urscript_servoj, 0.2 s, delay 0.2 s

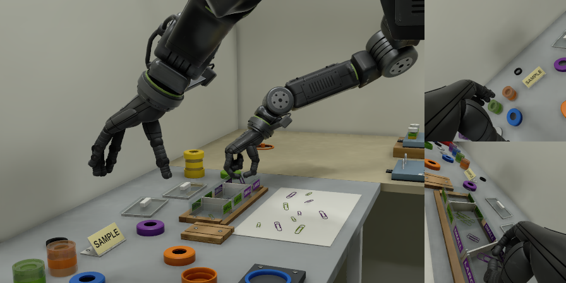R joints 19 48 -49 90 66 -33 -10, 463 -201 35, -7 17 -98, 82 57 4, 2, tips 15 28 90, 15 48 92, 6 37 57, -8 34 50, -19 34 46. L joints 60 78 -90 125 30 -51 70, 440 300 182, 0 0 -100, -100 0 0, 81, tips 13 10 103, 18 -89 104, 3 -90 105, -11 -90 102, -24 -88 86. Torso joints 857. Camera 16 1004 385, 39 -90 -20, -92 -39 -3
servoj([0.3344, 0.8404, -0.8569, 1.5793, 1.1536, -0.5835, -0.1824]) # right
rq_move(250) # right
set_thumb([0.015, 0.028, 0.090]) # right
set_index([0.015, 0.048, 0.092]) # right
set_middle([0.006, 0.037, 0.057]) # right
set_ring([-0.008, 0.034, 0.050]) # right
set_little([-0.019, 0.034, 0.046]) # right
servoj([1.0502, 1.3653, -1.5704, 2.1816, 0.5315, -0.8901, 1.2164]) # left
rq_move(0) # left
set_thumb([0.013, 0.010, 0.103]) # left
set_index([0.018, -0.089, 0.104]) # left
set_middle([0.003, -0.090, 0.105]) # left
set_ring([-0.011, -0.090, 0.102]) # left
set_little([-0.024, -0.088, 0.086]) # left
set_torso([0.857])

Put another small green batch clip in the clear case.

servoj([0.1270, 0.8235, -0.7778, 1.8557, 0.7043, -0.6431, 0.2411]) # right
rq_move(238) # right
set_thumb([0.015, 0.026, 0.090]) # right
set_index([0.014, 0.053, 0.091]) # right
set_middle([0.006, 0.036, 0.061]) # right
set_ring([-0.008, 0.033, 0.053]) # right
set_little([-0.018, 0.034, 0.047]) # right
